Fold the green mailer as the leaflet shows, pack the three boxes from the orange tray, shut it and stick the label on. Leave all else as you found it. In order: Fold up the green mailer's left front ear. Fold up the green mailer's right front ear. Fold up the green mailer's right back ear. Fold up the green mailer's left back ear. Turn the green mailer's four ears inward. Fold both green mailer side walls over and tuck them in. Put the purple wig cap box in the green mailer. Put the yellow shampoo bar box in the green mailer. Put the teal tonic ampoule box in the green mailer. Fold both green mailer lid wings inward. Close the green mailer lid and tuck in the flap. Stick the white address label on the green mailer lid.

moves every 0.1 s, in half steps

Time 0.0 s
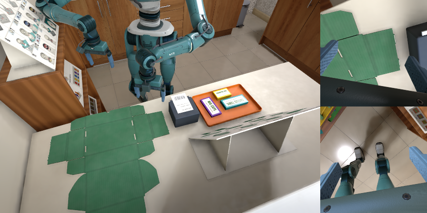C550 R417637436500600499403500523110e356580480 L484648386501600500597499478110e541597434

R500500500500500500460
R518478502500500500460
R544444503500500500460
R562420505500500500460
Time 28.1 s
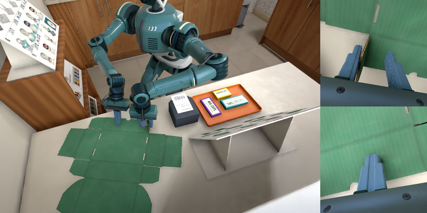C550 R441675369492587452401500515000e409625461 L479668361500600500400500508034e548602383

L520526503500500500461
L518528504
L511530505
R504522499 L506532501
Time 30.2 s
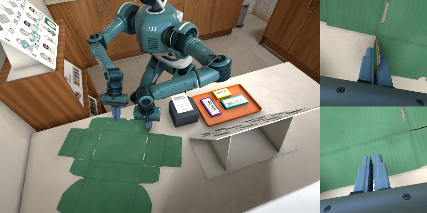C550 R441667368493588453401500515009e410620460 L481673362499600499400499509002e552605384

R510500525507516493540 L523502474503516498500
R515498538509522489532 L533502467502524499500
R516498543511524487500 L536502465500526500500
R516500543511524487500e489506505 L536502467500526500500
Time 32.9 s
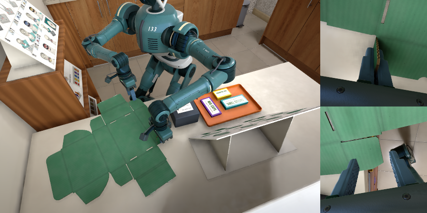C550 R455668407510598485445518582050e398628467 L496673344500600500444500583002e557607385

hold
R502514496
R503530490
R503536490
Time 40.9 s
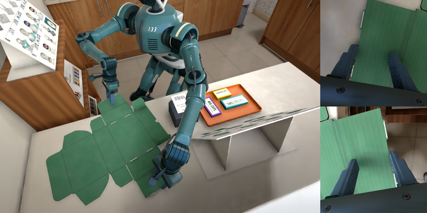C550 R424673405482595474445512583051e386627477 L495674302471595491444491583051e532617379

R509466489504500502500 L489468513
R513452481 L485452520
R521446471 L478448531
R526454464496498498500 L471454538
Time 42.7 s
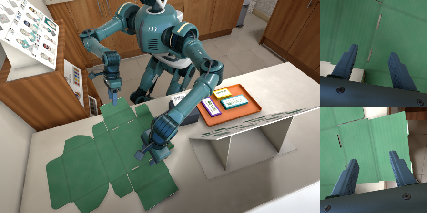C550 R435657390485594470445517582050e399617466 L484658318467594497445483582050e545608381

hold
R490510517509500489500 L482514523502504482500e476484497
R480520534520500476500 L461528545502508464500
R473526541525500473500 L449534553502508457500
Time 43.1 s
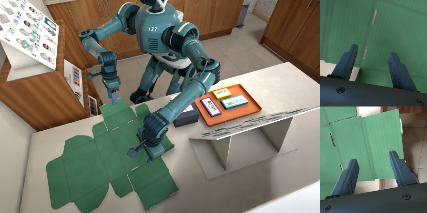C550 R433659393493597476447516583050e396619468 L479661323479598499446489583050e540605381

R476530539521500475500 L458540547501508460500
R485542530512500479500 L472556532502506472500
R488554521502500486500 L483568517502502486500
R496548508500500493500 L495560506
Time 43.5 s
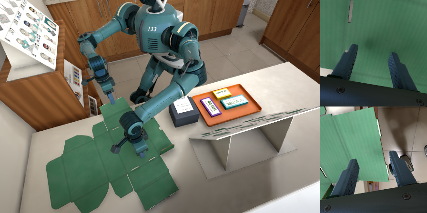C550 R428668400508599486449516585050e390627473 L473672330500600500448500585050e528607379

R502534499 L498538501500500500500
R504526495 L500526500
R502522496 L500528500
R500516497 L500530500
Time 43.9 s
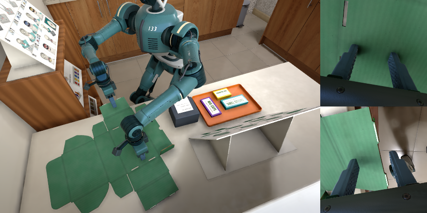C550 R429674400509599485449517585050e390630473 L473677330500600499448500585050e528609379

hold
hold
R499502496
hold
R503502490
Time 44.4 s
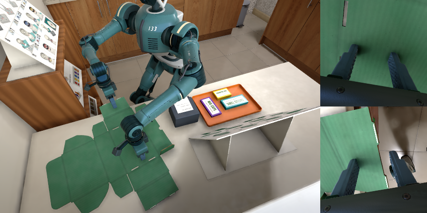C550 R429675400509599485449517585050e390630473 L473677330500600500448500585050e528609379

R506502488
R508502484
R507500485
R504496488
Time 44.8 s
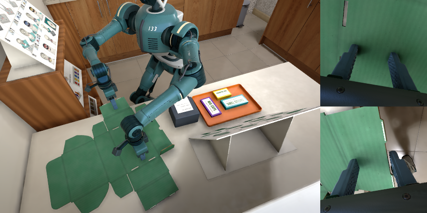C550 R431674397509599485449517585050e392630472 L473677330500600500448500585050e528609379

R501490492503500500500
R503486493504500502500
R504484492504500502500
R507474485505500504500
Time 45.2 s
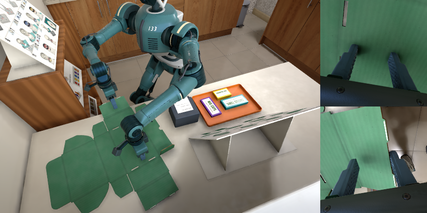C550 R431671396507599487449514585051e394628470 L473677330500600500448500585050e528609379

R511462477507500503500
R515456470504500502500
R519462464
R523470459499500498500
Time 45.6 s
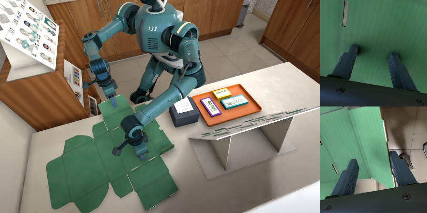C550 R434662392505599491449511585051e402621464 L473677330500600499448500585050e528609379

R525476453495500496500
R529484448491500494500
R527494451492500496500
R511512477504500502500
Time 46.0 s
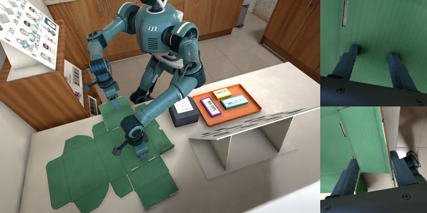C550 R440658382508599486449516585051e411617459 L473677330500600500448500585050e528609379

R491530509516500508500
R480540527518500512500
R478538531517500510500
R484524519512500506500
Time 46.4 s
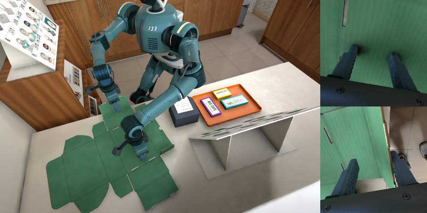C550 R437664387501600498449503586051e413619459 L473677330500600500448500585050e528609379

hold
hold
R500502497500500500500
hold
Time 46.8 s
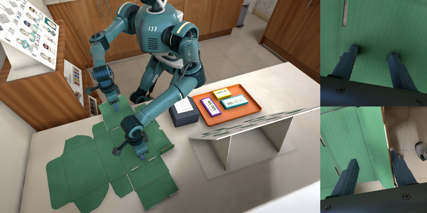C550 R436665388500600500448500586051e413619459 L473677330500600500448500585050e528609379

hold
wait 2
R501506494
R500506493
R500506493
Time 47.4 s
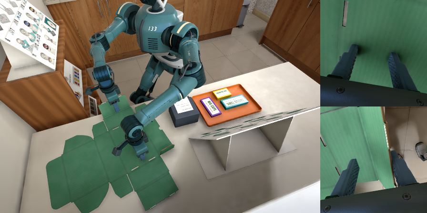C550 R436665388500600500448500586051e414619458 L473677330500600500448500585050e528609379

hold
hold
R499504496500500500460
R499504496500500500460
R499504496500500500460
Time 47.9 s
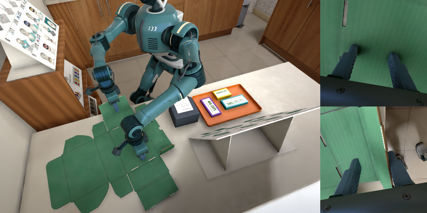C550 R436665387500600499448501586039e414619458 L473677330500600500448500585050e528609379

R499504496502500499461
hold
hold
hold
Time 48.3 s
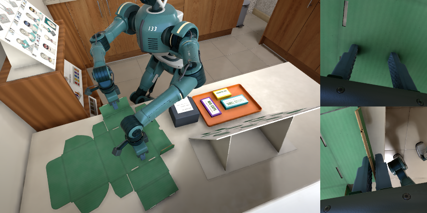C550 R436665387500600499448501586005e414619458 L473677330500600500448500585050e528609379

R499504498
L500528500
L500512500
R497504502 L498490501
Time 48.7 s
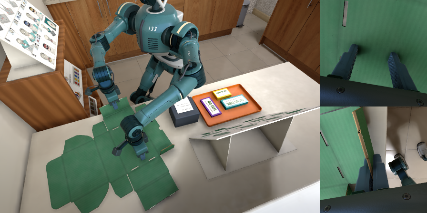C550 R437666387501600499448502586002e414619458 L473677330500600500448500585050e528609379

R486502515 L476482505500500503500
R476500532501498502500 L446482511495498506500
R468502542e442518529 L430490515494498509500
R467504543501496502500 L428494517496498508500
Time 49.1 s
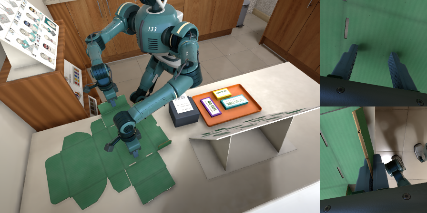C550 R432666392500600499448501585002e405621462 L463674332497600498447500585050e523607379

R468502542 L432494514496496508500
R467500543503498500500 L429494514496496508500
R468502542502498499500 L430494513494498509500
R470502541502496499500 L432496514494498509500
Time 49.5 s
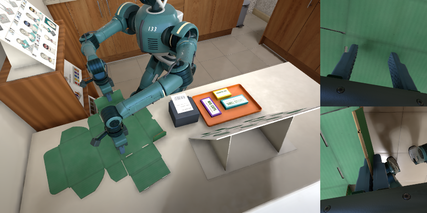C550 R425666401500600499446501584002e394623469 L448672335491599494445500584050e515607380

R478502528 L454510511e469502505
L481528504e482508503
R501502502 L499538498e494514499
L502540499
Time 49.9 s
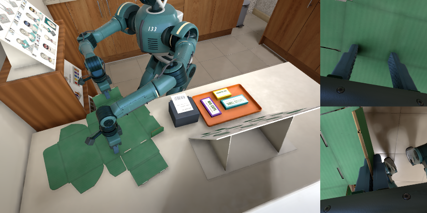C550 R423666405500600499445501583002e391624472 L442676337489599493444500583050e510609381

L500530500
hold
hold
R499504498503500500540
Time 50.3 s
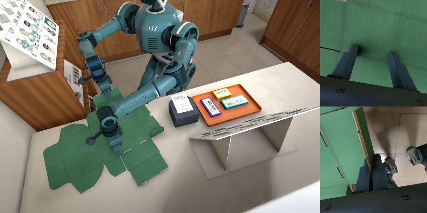C550 R423666405500600498445501583002e391624472 L442676337488599492444500583050e510609381

R499504498503500500540
R499502498503500500540
R500502497502500499537
hold
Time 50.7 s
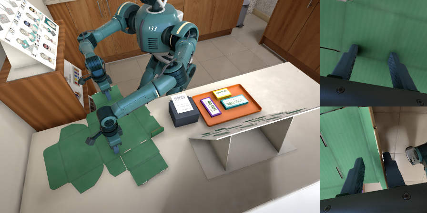C550 R423666405500600499445501583035e391624472 L442676337488599492444500583050e510609381

hold
hold
hold
R499498496
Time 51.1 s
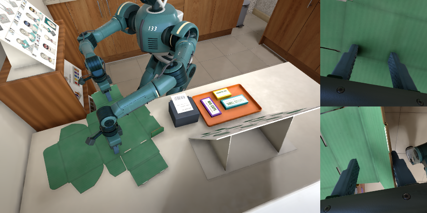C550 R423666405500600499445501583050e391624472 L442676337488599492444500583050e510609381

R495466489494500502500
R486426480486500505500
R461428459477502509500
R435460436469502512500
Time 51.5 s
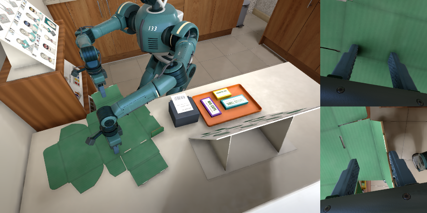C550 R418653400495599486445509583050e390618473 L442676337488599492444500583050e510609381

R424502424466504517500
R428534426464506525500
R453568448472506522500
R479594471483502514500
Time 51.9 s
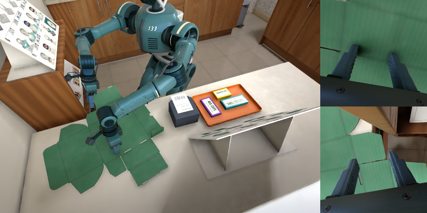C550 R405662387480592466446519582050e388620474 L442676337488599492444500583050e510609381

R495574486
R499532496498500501500
R500506497
hold
hold
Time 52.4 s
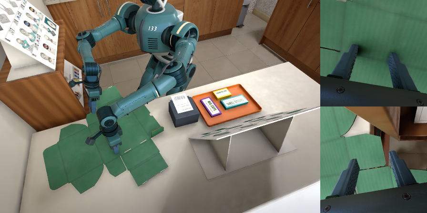C550 R405668386479591464445520581050e388624475 L442676337488599492444500583050e510609381

R499512496
R501526494e503518500
R501534494e504524499
R503534493499500498500
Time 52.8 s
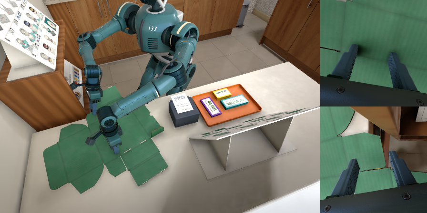C550 R405672386479591464445520581050e388627475 L442676337488599492444500583050e510609381

R503522490
R506512488
R507504485
R507502485
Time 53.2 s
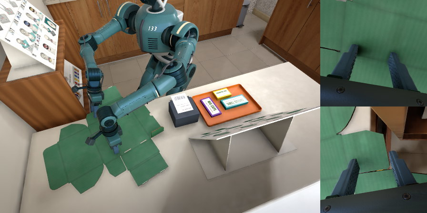C550 R407675384479591463445521581050e390629473 L442676337488599492444500583050e510609381

R503498490503500500500
R505492489
R506490491501500502500
R506490491501498502500 L501530502
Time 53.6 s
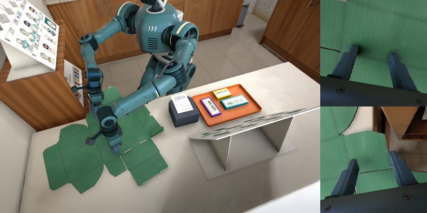C550 R407673383478591465446518582051e392627472 L442676337488599492444500583050e510609381

R506490491503498500500
R506488491503498500500
R510478486505500504500
R514464478506500505500
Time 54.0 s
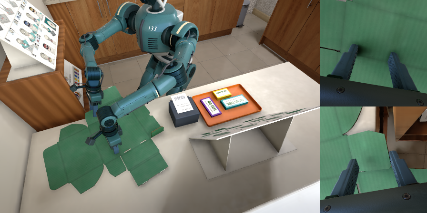C550 R407670383475592469446513583051e394624469 L442676337488599492444500583050e510609381

R521460471504498502500
R523462464
R524470461495498496500
R525472460491500494500
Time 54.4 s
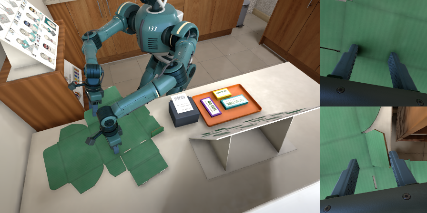C550 R411661377475592470445512583050e402619464 L442676337488599492444500583050e510609381

R528480456487500492500
R530486452485500489500
R529498450480500485500
R530508449476500483500
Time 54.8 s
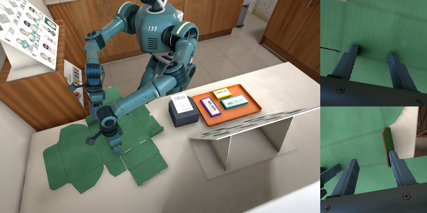C550 R418658367482590459446526580050e407618461 L442676337488599492444500583050e510609381

R524524458473500482500
R518540470474500484500
R507550483480500485500
R503554490485500489500
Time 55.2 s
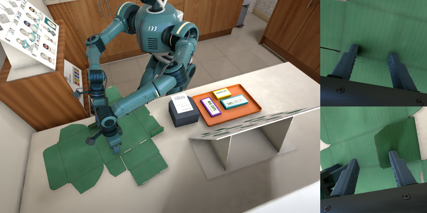C550 R422664361492582443451546574050e404626463 L442676337488599492444500583050e510609381

R499538496493500493500
R499518498
R500506497500500500500
hold
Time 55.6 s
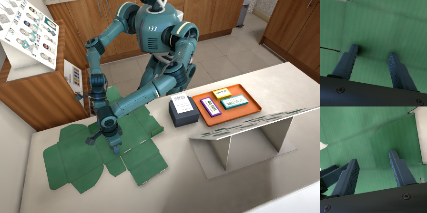C550 R422669361495580440452550572050e402629465 L442676337488599492444500583050e510609381

hold
R492466503507500503500
R484428512513498508500
R480412517518498512500
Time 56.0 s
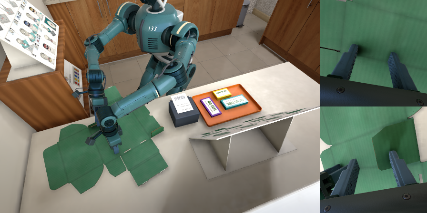C550 R420661362492582444450546574050e402624464 L442676337488599492444500583050e510609381

R483422522523504511500 L503526500
R504454527523524491500 L503506500
R526486526521546471500 L504482499
R536504526517556461500 L510462490501502502500
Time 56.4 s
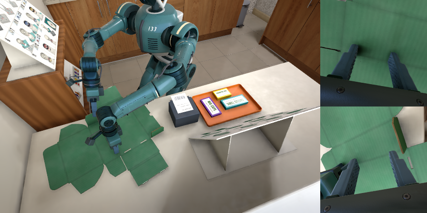C550 R421650368490591459467536587050e407615461 L442675337489599493444500583050e510608381

R540506525515558462500e522510489 L518452480501502504500
R538516522513562464500 L528466470502500506500
R538528515513562466500 L532482462503500508500
R535534507512564469500 L537490459504502509500
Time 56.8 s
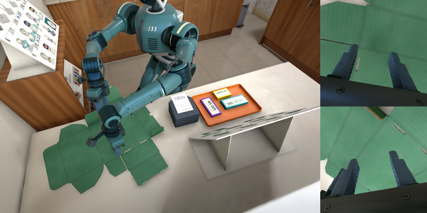C550 R429653372500595470517529594050e411618459 L448668331485599494445497583050e515607380

R536540502512566469500 L539492458504502509500
R534542503512566472500 L539494458503502508500
R533544501510566473500 L536496457503502508500
R533542501510566473500 L533506457
